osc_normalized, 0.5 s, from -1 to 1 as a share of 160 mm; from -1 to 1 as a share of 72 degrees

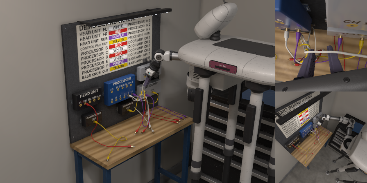R 761 -150 264, 37 14 -92, 33 -94 0, 26. Camera -782 1483 1117, 65 -66 -38, -71 -71 0

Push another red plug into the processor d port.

[-0.466, 0.653, -0.243, -0.084, 0.081, 0.607, 0.52]
